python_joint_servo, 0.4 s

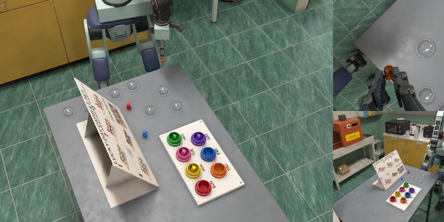R joints -27 20 -6 132 4 29 -56, 354 130 928, 0 0 -100, 96 -29 0, 16. Torso joints 398. Base. Camera 1621 -185 2160, -60 16 -78, 26 97 0
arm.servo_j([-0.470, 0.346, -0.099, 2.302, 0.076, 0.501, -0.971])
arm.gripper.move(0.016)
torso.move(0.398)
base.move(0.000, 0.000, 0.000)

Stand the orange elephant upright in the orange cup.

arm.servo_j([-0.473, 0.345, -0.100, 2.302, 0.074, 0.501, -0.967])
arm.gripper.move(0.009)
base.move(-0.008, 0.065, -0.097)
